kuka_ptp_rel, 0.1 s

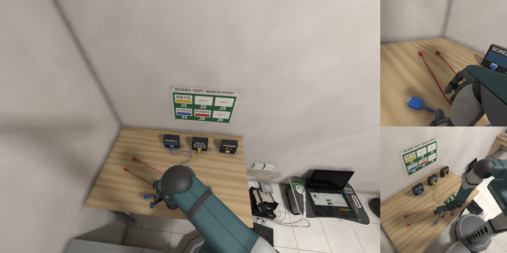R joints -83 78 98 -42 41, 91 561 42, -36 31 -88, 61 79 3, 22, tips 16 21 106, 17 73 107, 7 43 74. Torso joints 896. Base. Head 38 51. Camera 0 220 993, 50 39 -77, 61 -79 0

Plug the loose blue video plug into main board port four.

PTP_REL {A1 -0.55, A2 0.65, A3 -1.14, A4 0.50, A5 0.37}
GRIP(22.0)
